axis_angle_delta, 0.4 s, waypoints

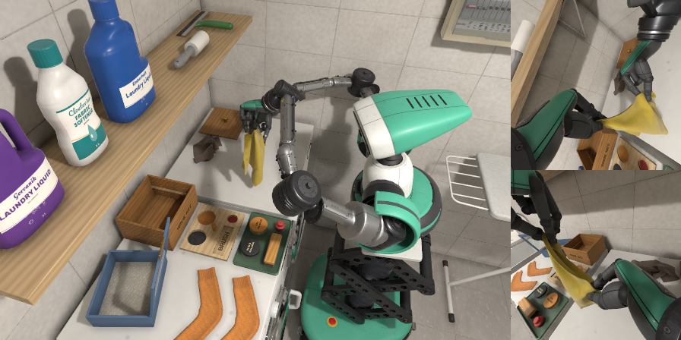R 506 -121 209, -21 73 -66, 97 25 -3, 0, tips 16 39 125, 24 48 125, 8 49 127, -10 43 56, -22 41 51. L 525 -35 321, 24 23 -94, -81 58 -7, 0, tips 14 -40 125, 23 -49 125, 5 -49 126, -10 -43 56, -22 -42 51. Base. Camera 243 861 1043, 20 -69 -70, -96 -28 0

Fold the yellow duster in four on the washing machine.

right position: -1.5 -5.0 1.9; rotation: -0.92 -0.15 -0.36 25.0; thumb: 0.1 1.9 -0.7; index: -0.2 -0.6 -0.3; middle: -0.3 -0.9 -0.5; ring: 0.0 0.0 0.0; little: 0.1 -0.1 0.0
left position: -2.7 0.4 -4.7; rotation: -0.63 0.28 0.73 29.7; thumb: 0.3 -1.7 -0.6; index: -0.2 0.7 -0.3; middle: 0.0 0.9 -0.5; ring: 0.0 0.0 0.0; little: 0.1 0.0 0.0
